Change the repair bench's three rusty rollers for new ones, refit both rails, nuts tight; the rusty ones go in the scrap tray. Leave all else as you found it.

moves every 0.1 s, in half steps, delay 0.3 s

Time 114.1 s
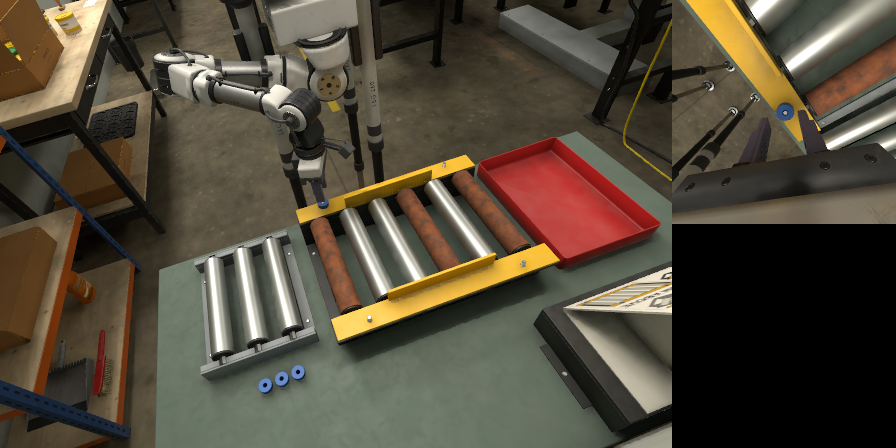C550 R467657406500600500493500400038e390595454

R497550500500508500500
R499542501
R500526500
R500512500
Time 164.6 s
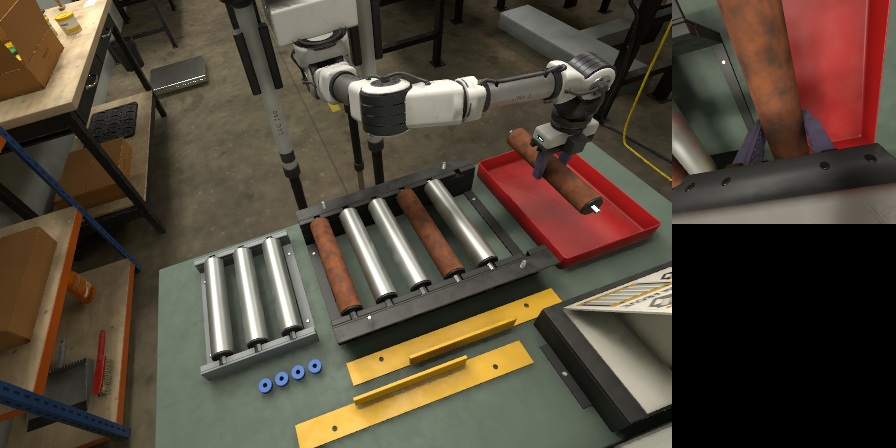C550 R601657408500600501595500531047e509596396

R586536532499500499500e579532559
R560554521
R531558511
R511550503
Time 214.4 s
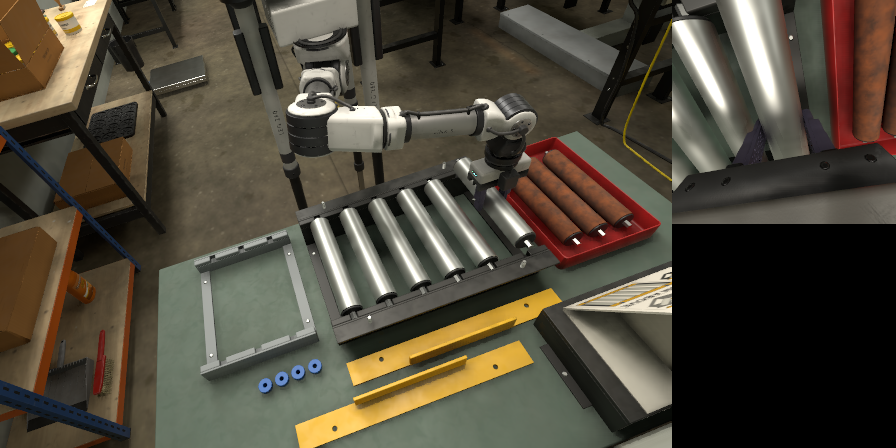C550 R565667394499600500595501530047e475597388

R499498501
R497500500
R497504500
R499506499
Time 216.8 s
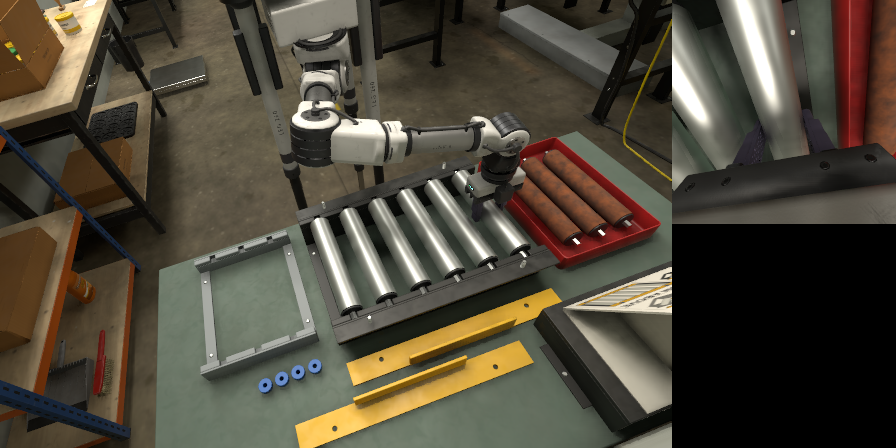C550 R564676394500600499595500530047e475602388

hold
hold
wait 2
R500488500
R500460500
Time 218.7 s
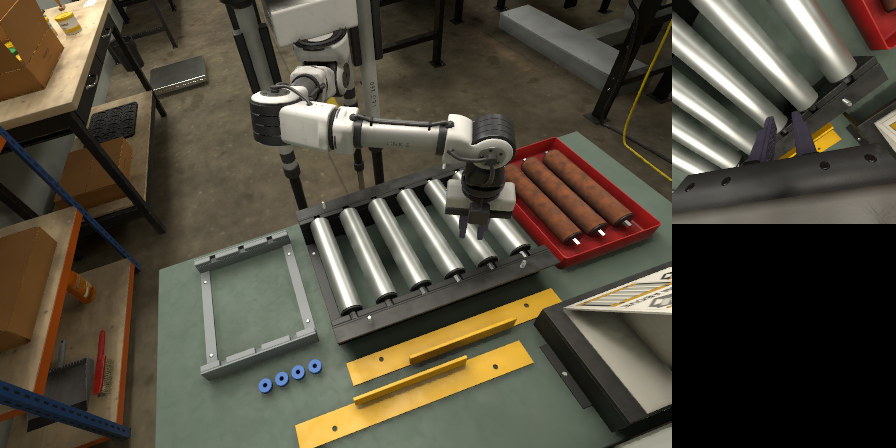C550 R544653361500600501596500473022e459592392

R435500391499552501500e510512496
R435502391499550501500e520514494
R438502394497550500500
R439504398497548500500
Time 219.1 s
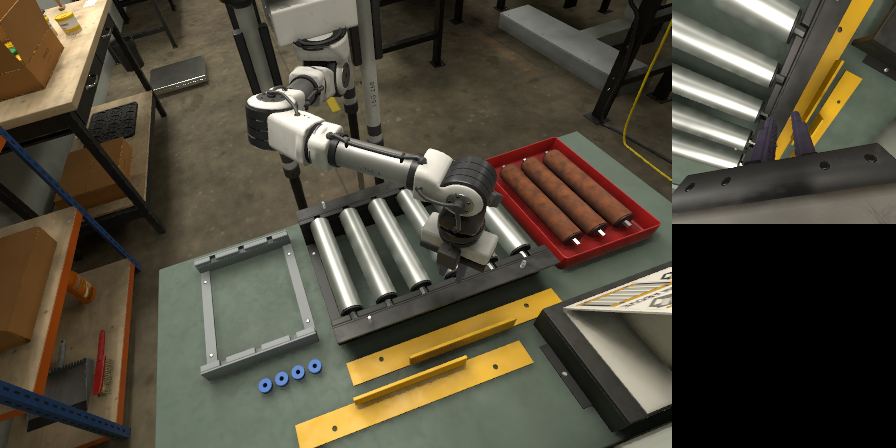C550 R530653338500600501579500439020e457593391

R447508408499544501500
R457516426499538501500
R472528448499530501500
R482532469499520501500
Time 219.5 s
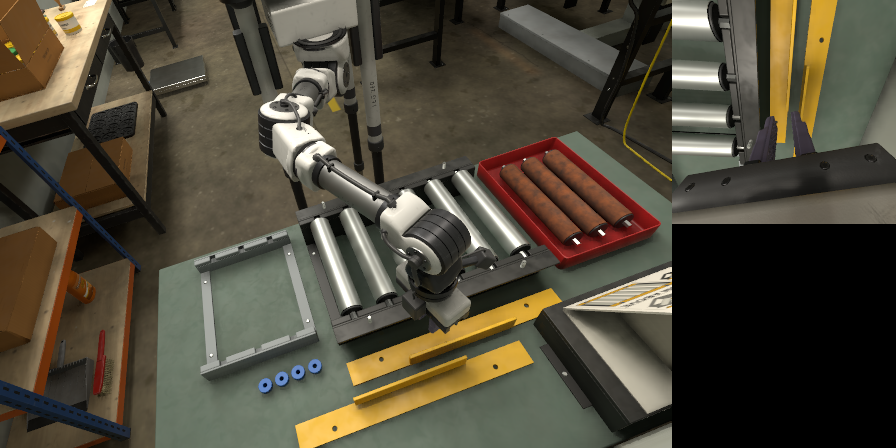C550 R515653314500600501549500413020e466599388

R494520486499510501500
hold
hold
hold
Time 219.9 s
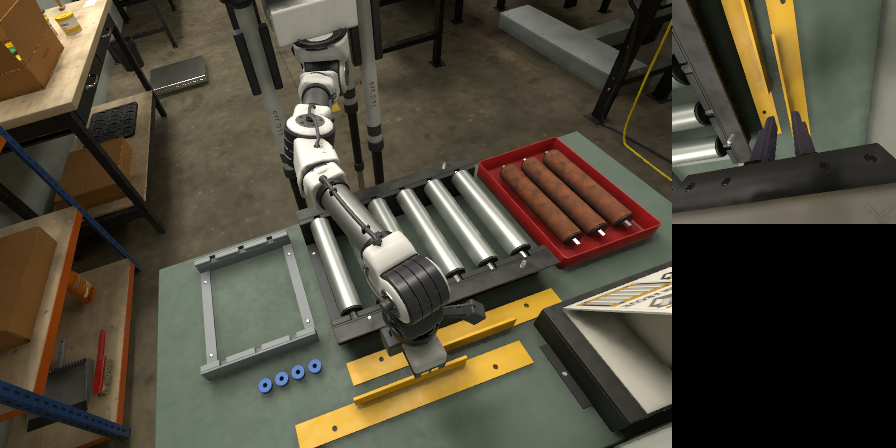C550 R509659305500600501531501405020e473605387

R501532499
R500566500499500499500
R501592501e483538495
R501594501e493536496
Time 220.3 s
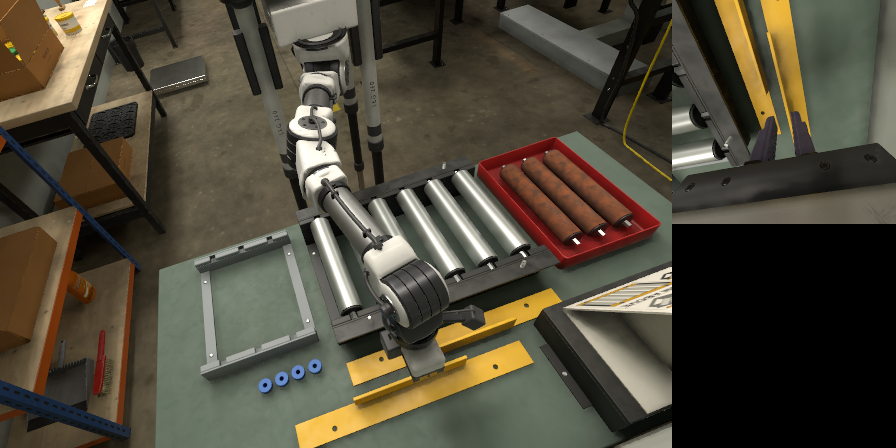C550 R509659305500600500531500405020e473606387

R503584503
R500568500
R499546501
R500530500
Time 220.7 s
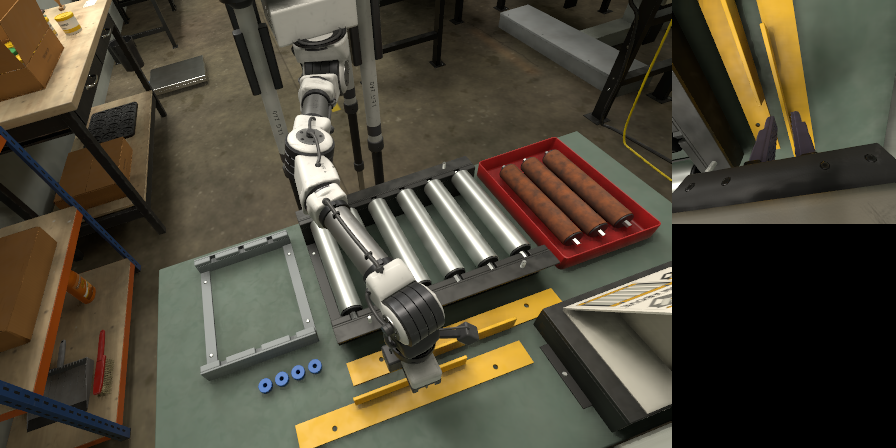C550 R509675305500600500531500405020e471612386

R500516500
R500508500
R500502500
hold
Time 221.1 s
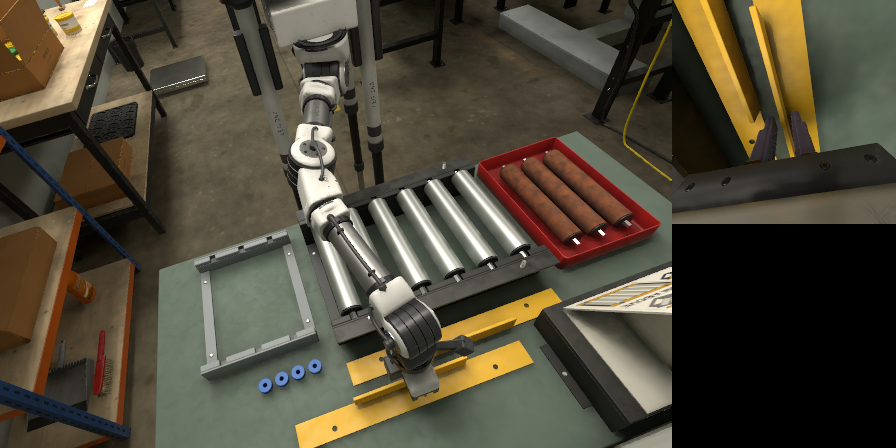C550 R509686305500600500531500405020e470617386

R500500500500500500480
hold
hold
hold
hold
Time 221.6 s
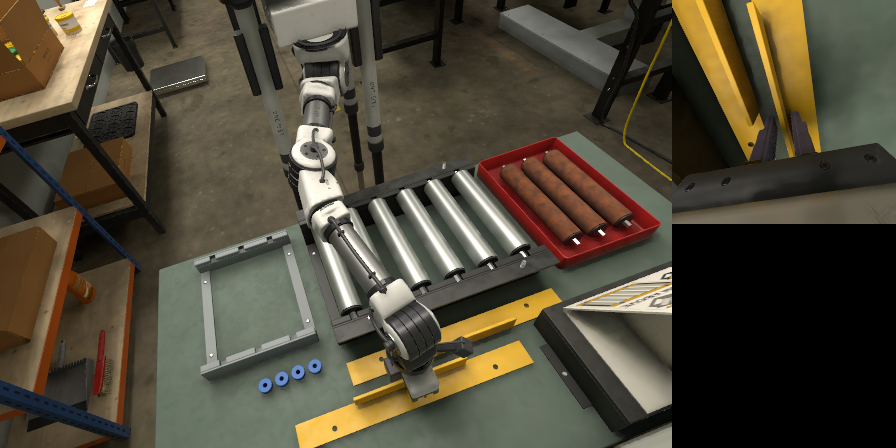C550 R509687305500600500531500405020e471618386

hold
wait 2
R500474500
R500442500
R500402497
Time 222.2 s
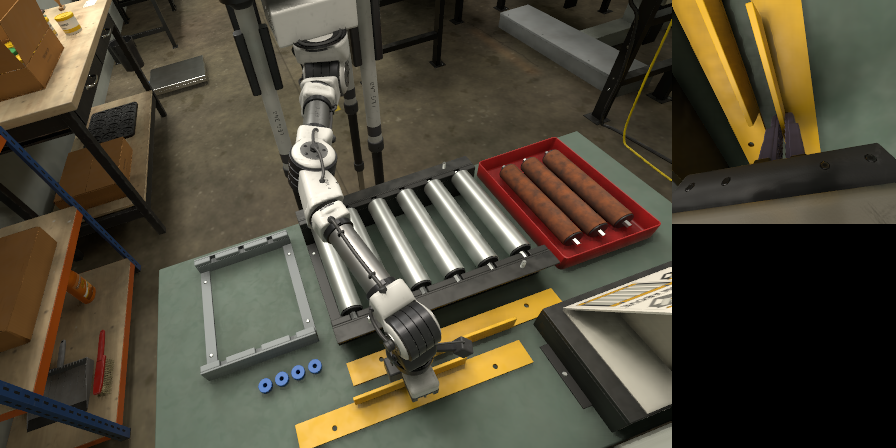C550 R509687305500600500531500405005e471618386

R501382501e500438506
R510380521e482432508
R521396545e464430512
R534432577e442440517
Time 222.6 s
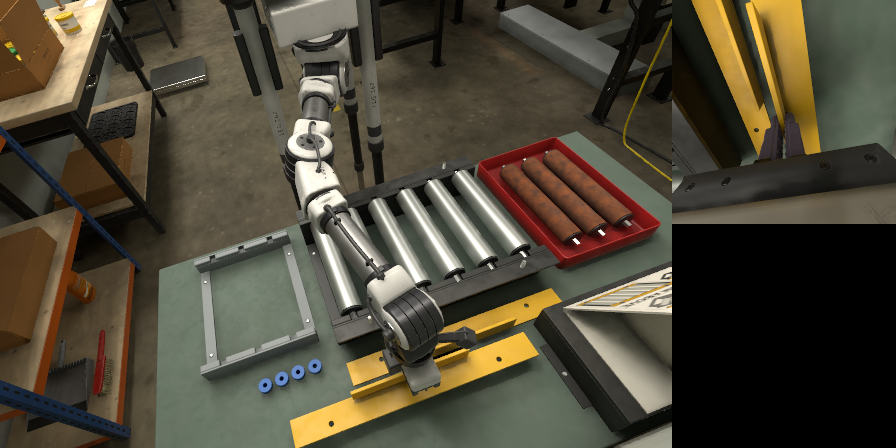C550 R509674305500600500531500405005e470613386

R546462599e437448520
R552486613e444460518
R552494613e459466517
R548500604e473474513
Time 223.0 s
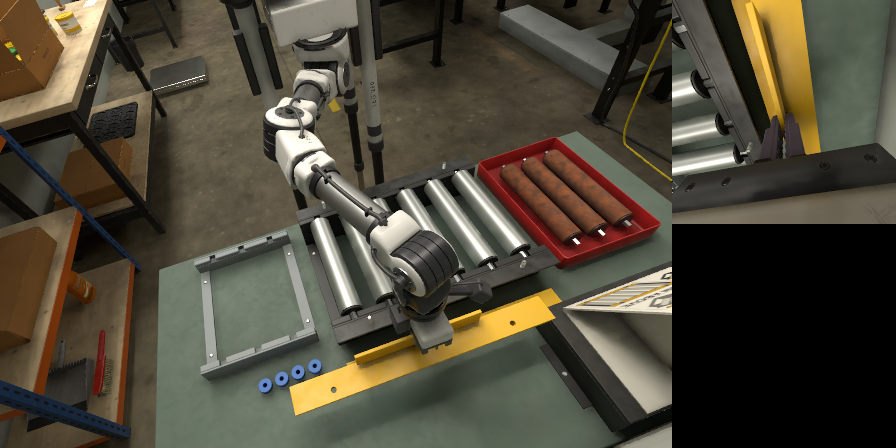C550 R516656319500600499531499405005e460597390

R542500590e480480512
R534506571e490486507
R527508553
R513506529
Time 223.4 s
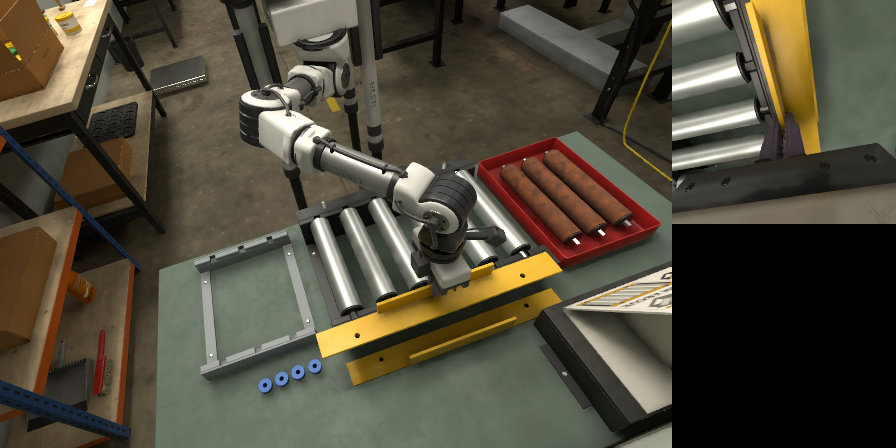C550 R525655338500600499531499405005e454592393

hold
hold
hold
hold
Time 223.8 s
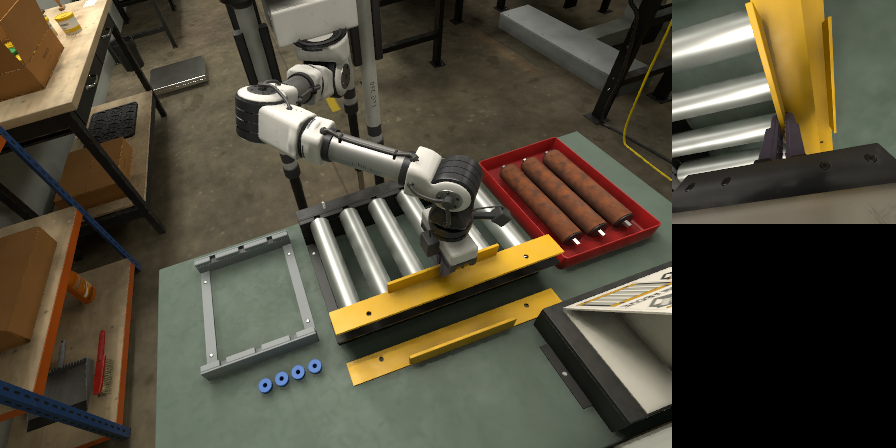C550 R529657347500600500531500405005e452590394

R503500500
R503504500
R501508501
R500508500
R500508500
R500506500
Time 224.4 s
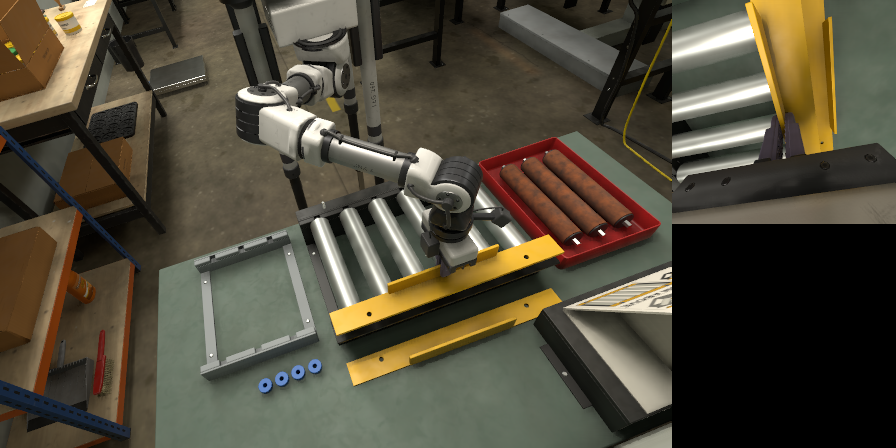C550 R530658347500600500531500405005e453591393

R499508501
R500508500
R500508500
R500506500
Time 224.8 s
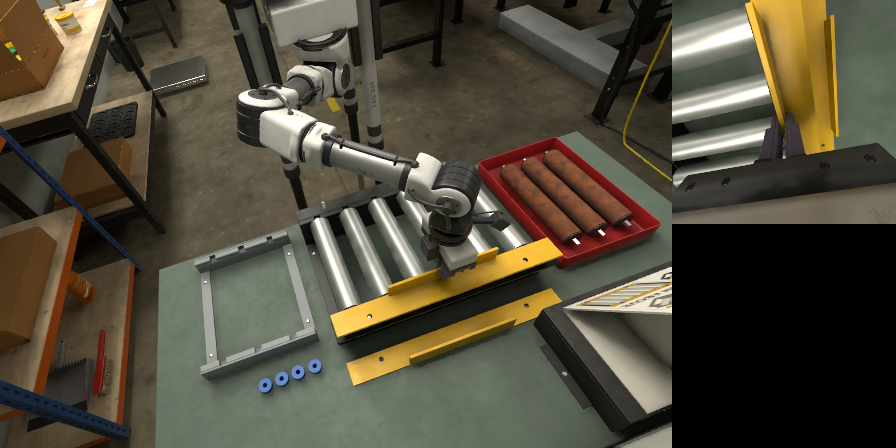C550 R530660347500600500531500405005e453592393

R500506500
R500506500
R501506501
R500506503
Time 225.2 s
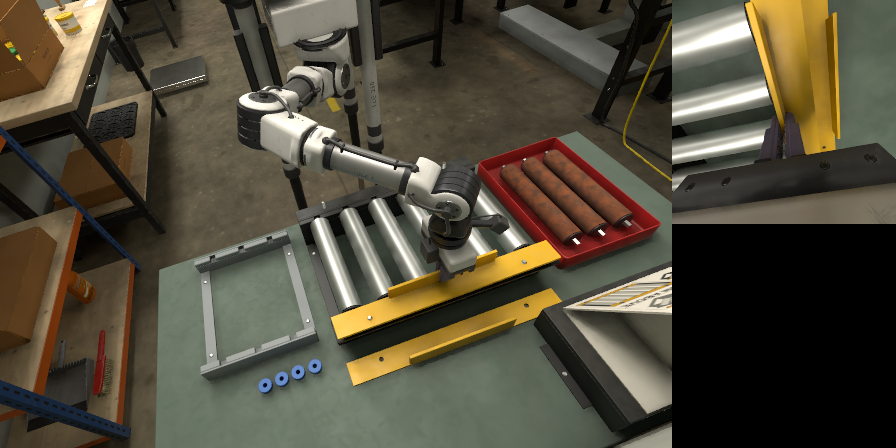C550 R530662347500600500531500405005e452593393

hold
R500500500
hold
hold
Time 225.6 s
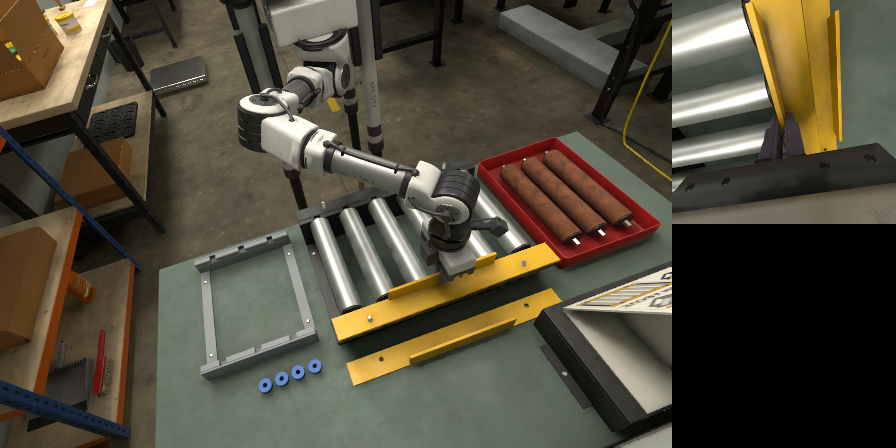C550 R530664347500600500531500405005e452594392

R500496500
hold
hold
hold
R500500500500500500516
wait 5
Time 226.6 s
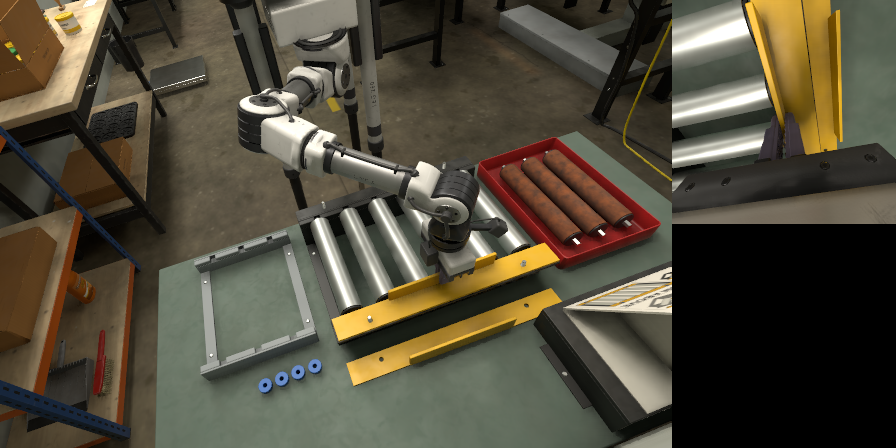C550 R530665347500600500531500405011e452594392

R500488500
R500458500
R501440496500488500500
R503450491500452500503e507488501
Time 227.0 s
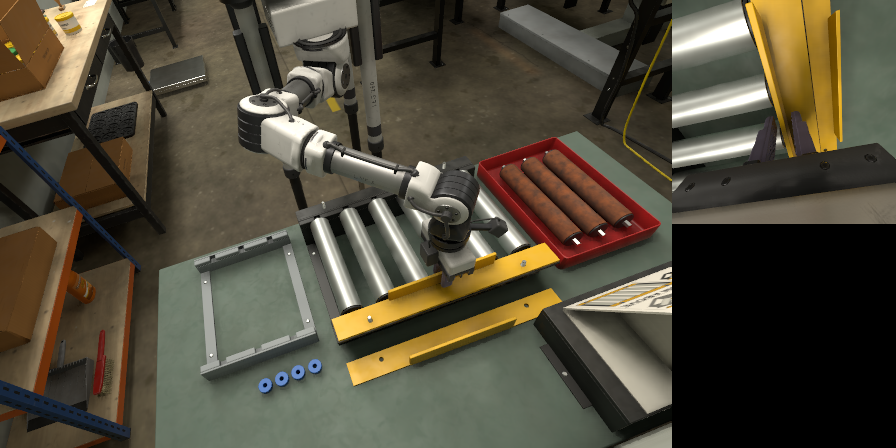C550 R530664347500600500531500405021e452594392

R505472483500418500500e511502497
R509486476500404500500e517514491
R511492471500404500500e518522490
R509494470500404500503e521522490
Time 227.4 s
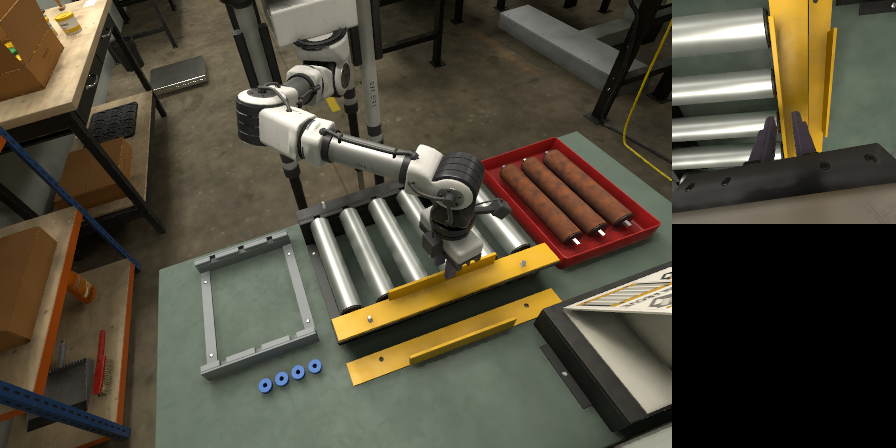C550 R530654345500600500558500419021e453592393

R509496470500402500495e524520490
R511498469500402500500e525518491
R511500469500402500500e528518491
R509500470499402499505e525518491
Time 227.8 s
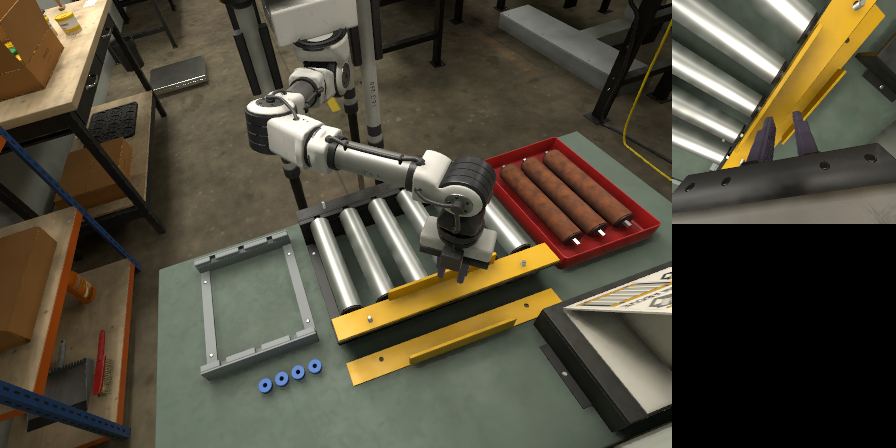C550 R532653340500600500594500467024e457595391

R511500471499402499514e528516491
R509502470497404500500e530512492
R512506470499404501500e534514494
R509506470500402500500e530516495
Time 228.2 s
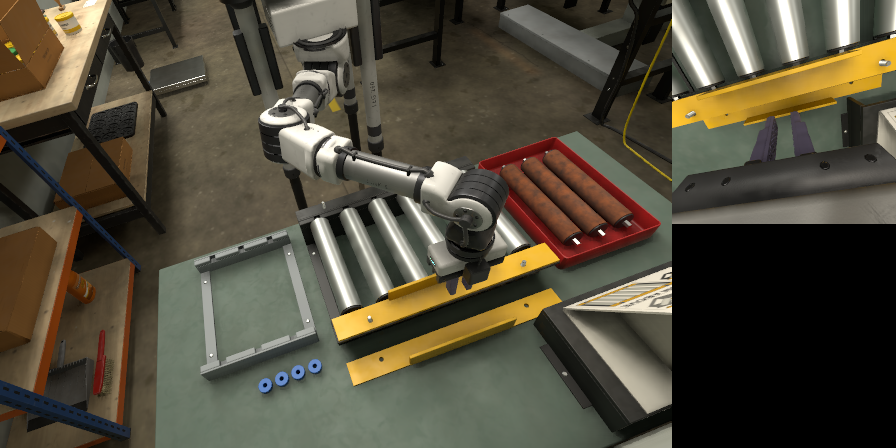C550 R534652333500600500590499544019e463600389

R511508471500402500486e532516495
R509514473500402500500e531516496
R508520477499402499500e524516495
R504524484499404499500e511516497
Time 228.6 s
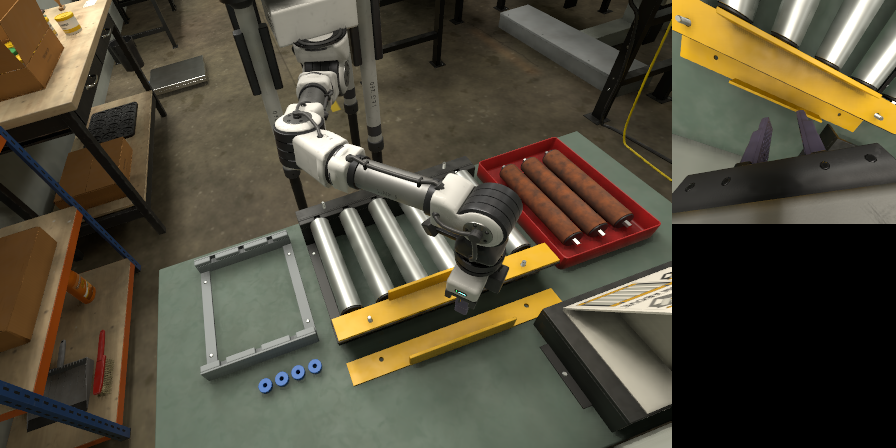C550 R536653327500600501549499587034e468602388

R503522491499418499500
R501514496499452501500
hold
hold
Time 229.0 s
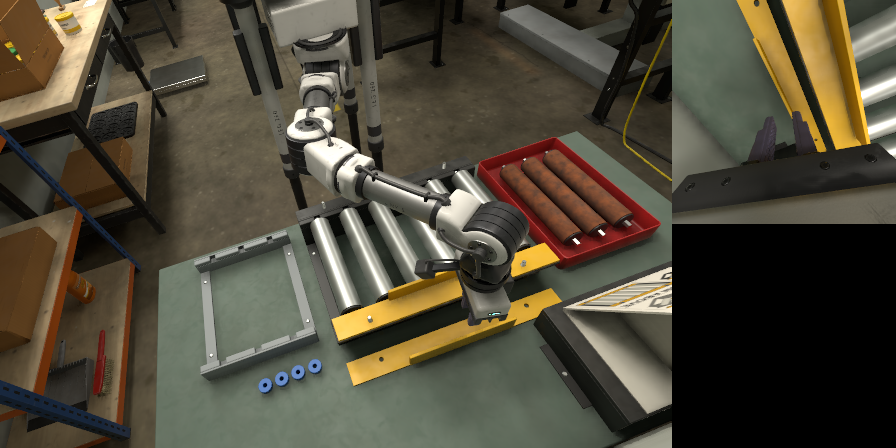C550 R537658323500600501476500597020e473607387

hold
hold
R500532500
R500566503
R499592501e493542496
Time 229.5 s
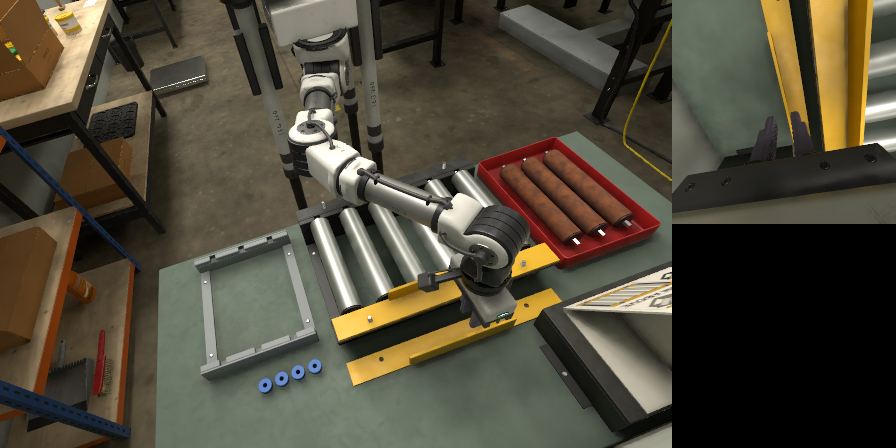C550 R537659323500600500469500595020e474607387

R500594500e493544499
R500584500e499540499
R500568500e499534499
R500548500e497524503
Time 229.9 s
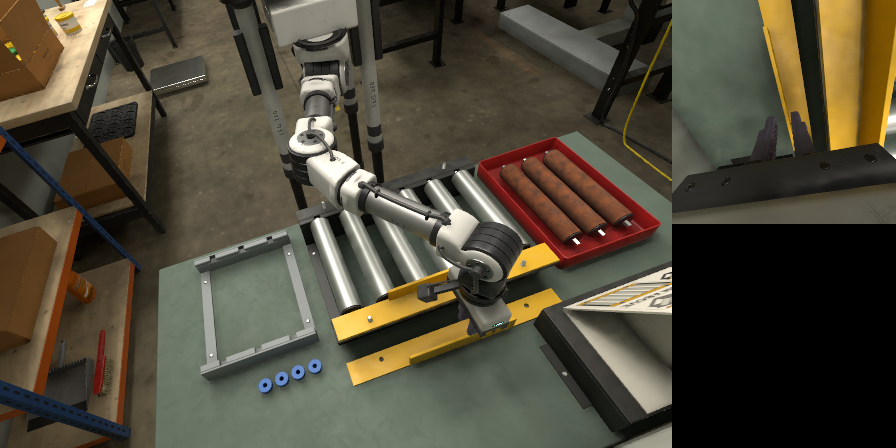C550 R537670323499600500469500595020e473612386

R500530500e499514501
R499516501
R500508500
hold
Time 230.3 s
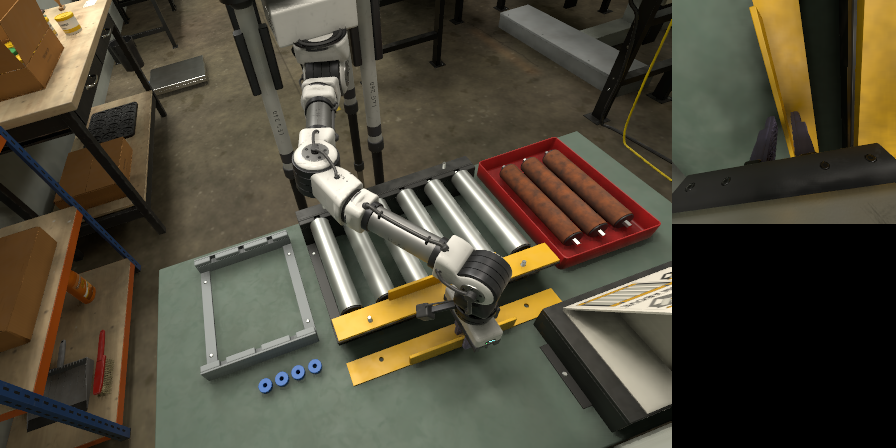C550 R537685323500600500469500595020e473620386

R500500500
R500500500501500499480
R500500500
hold
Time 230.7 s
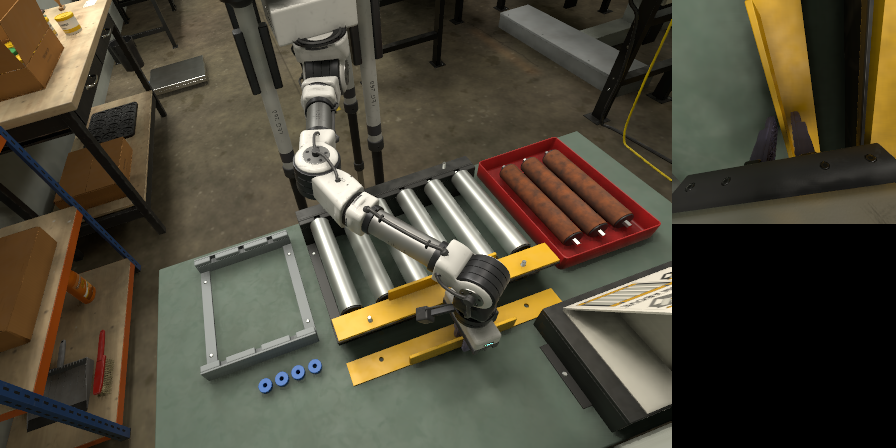C550 R537687323499600500469500595020e473621386

hold
hold
hold
hold
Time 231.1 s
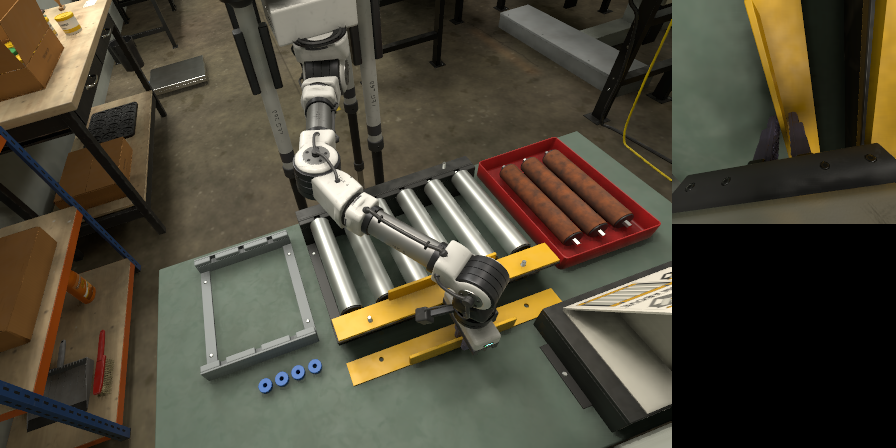C550 R537687323500600501469500595006e473621386

R500500500500500500500
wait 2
R500472500
R500438500
R500398500
R500374500e502438504
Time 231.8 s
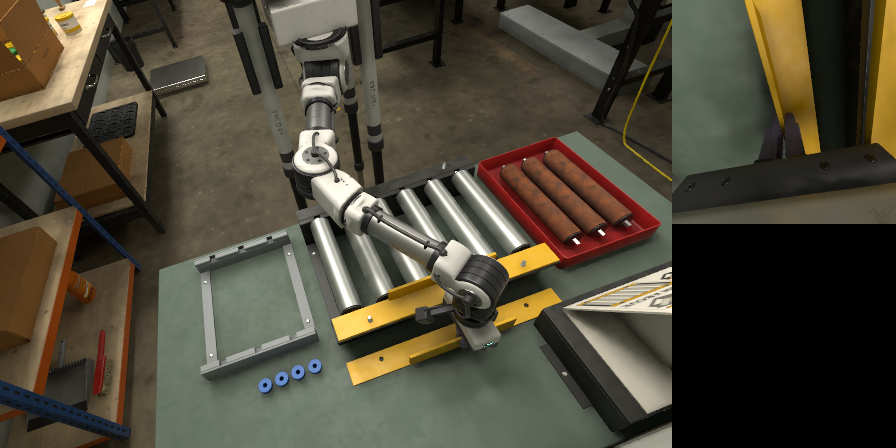C550 R537687323500600500469500595005e473621386

R500364500e509430505
R497370509e503432508
R484406548e454450511
R468446591e406464515
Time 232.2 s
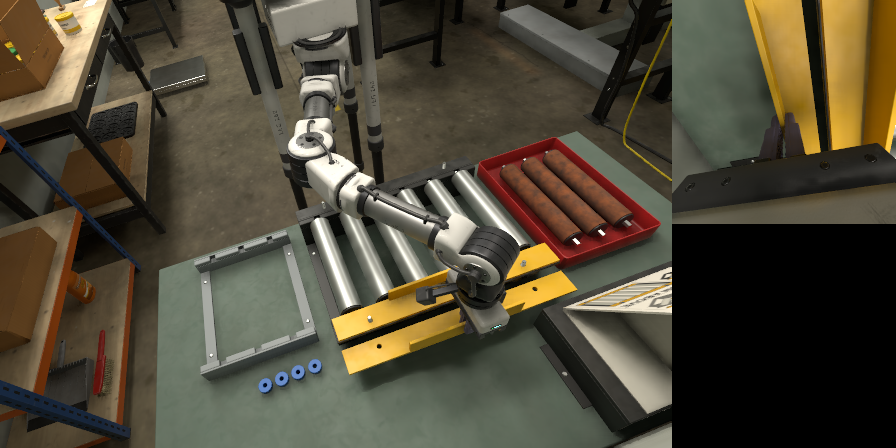C550 R537666323500600500469500595005e472613386

R459478618e387478520
R458490626e393486525
R458498628e404488528
R458498628e416488530
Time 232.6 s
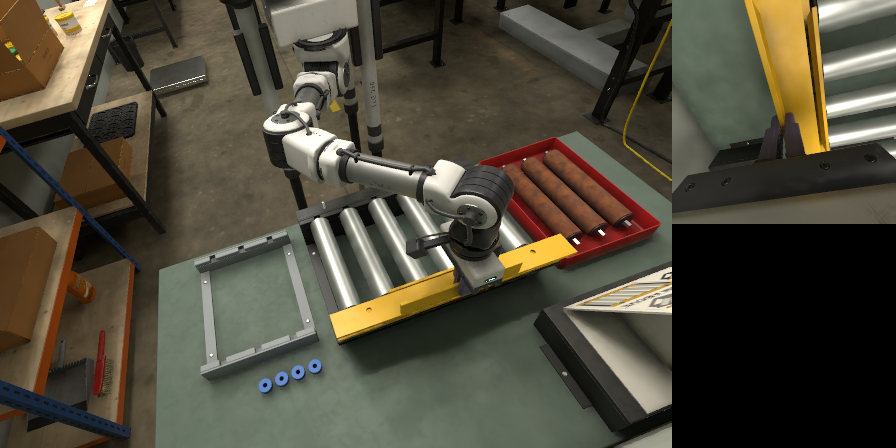C550 R533649335500600499470501595005e463602388

R459498627e422490533
R458498628e429492534
R458498628e433492536
R459498627e437492537
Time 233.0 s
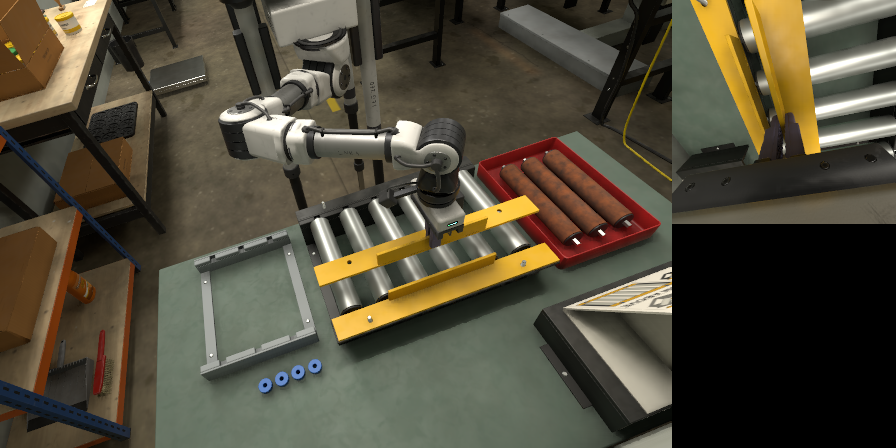C550 R524649365500600499470501595005e439598396

R459498627e446492537
R459500624e451492537
R463508611e456496532
R470520596e465504525
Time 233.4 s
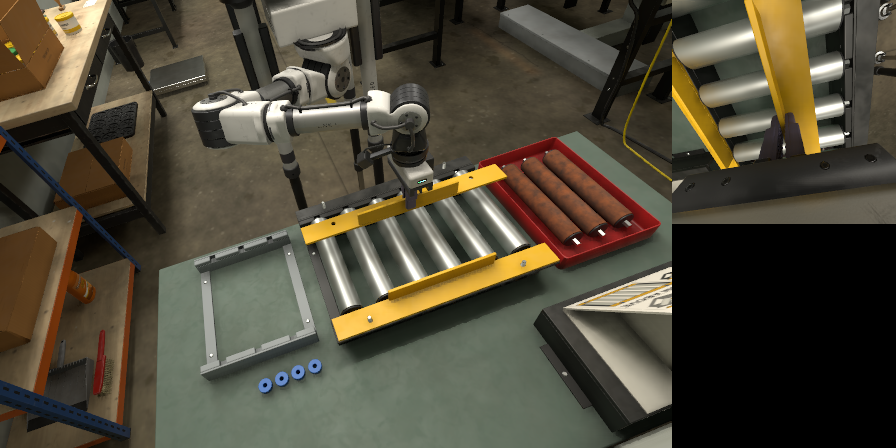C550 R516649387500600499470501595005e429597402

R480532567e479510513
R490538540e489516503
R495526517e496514499
Re497506500
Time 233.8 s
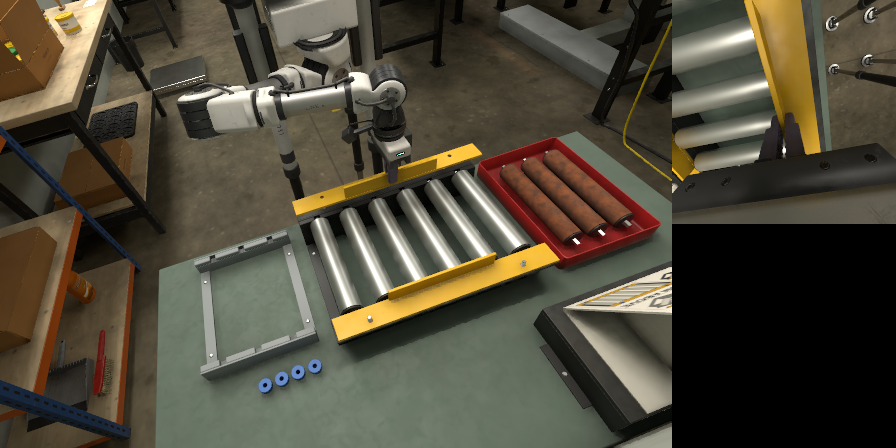C550 R509652409500600499470501595005e419596409

hold
hold
R501498501
R501502501
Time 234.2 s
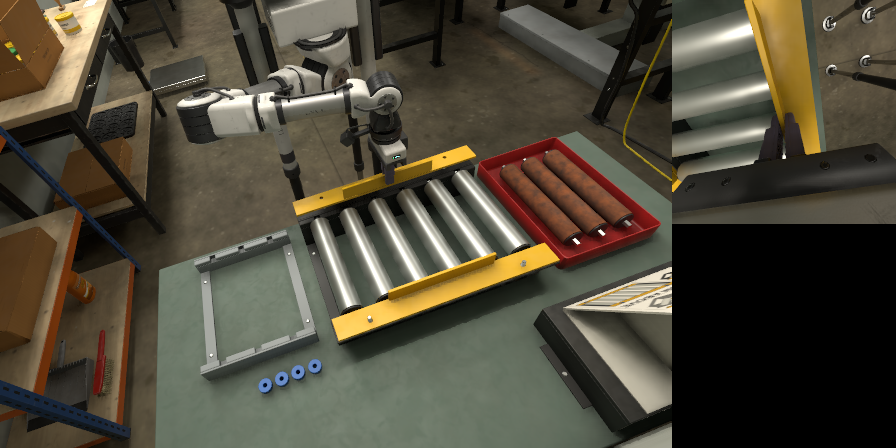C550 R508657412500600500469500595005e418598409

R503506500
R501508499
R500508500
R499508501
R499508501
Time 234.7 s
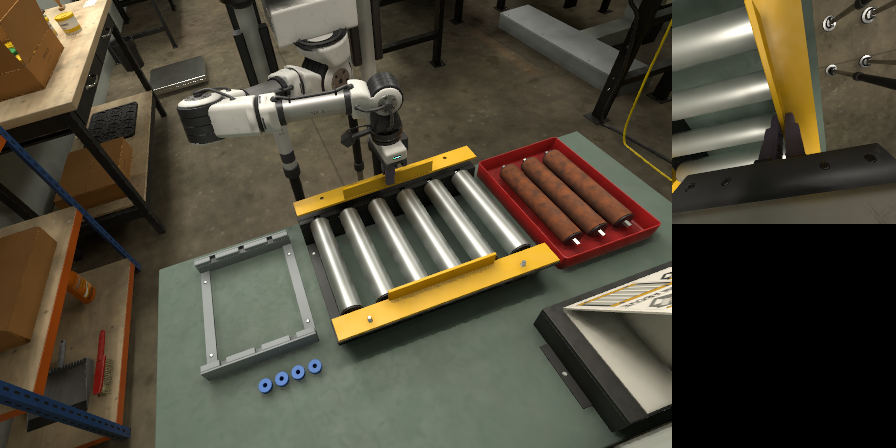C550 R509658412500600500469500595005e418598409

R500508500
R500508500
R501506501
R501506501
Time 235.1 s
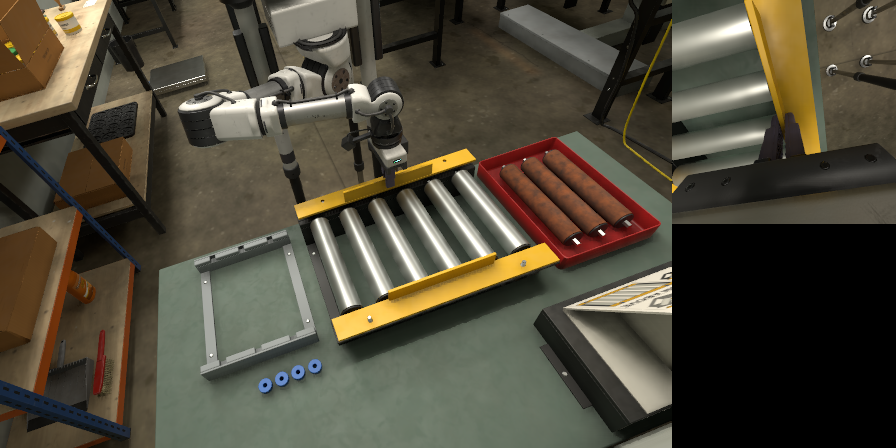C550 R509661412500600500469500595005e418600408

R500508500
R500508500
R500508500
R500506500
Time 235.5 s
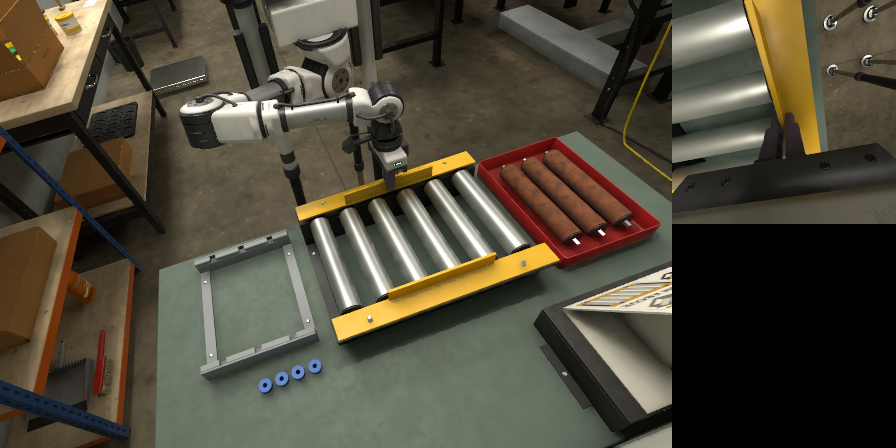C550 R509662412500600500469500595005e418601408

R499504501
hold
hold
R500498500
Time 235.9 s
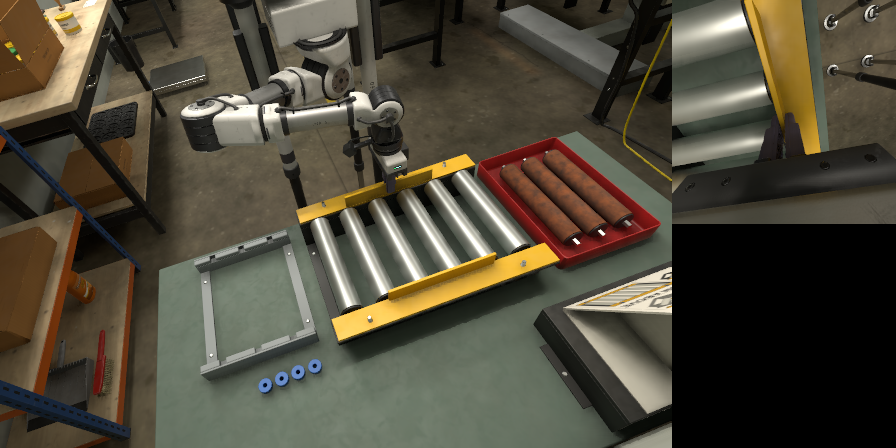C550 R509665412500600500469500595005e419602408

R500500500500500500516
hold
hold
hold
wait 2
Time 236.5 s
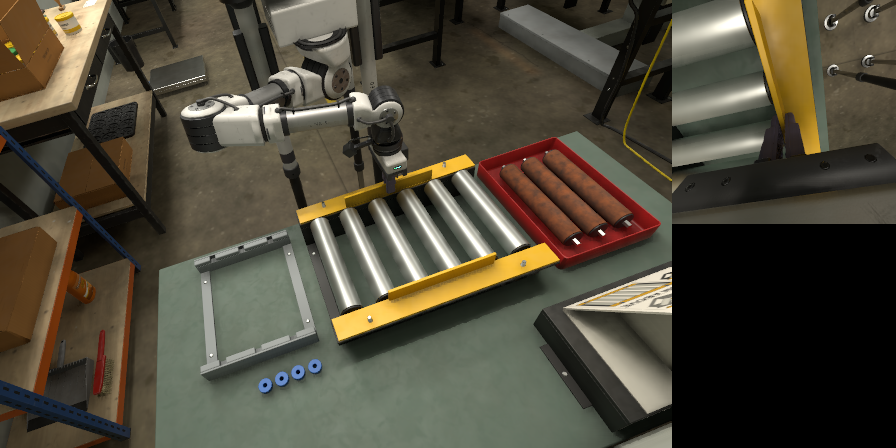C550 R509665412500600500469500595015e418602408

R500496500
R500468500e497482506
R498436496500500500516e496466513
R492412482e491462519
R485412464e485472522
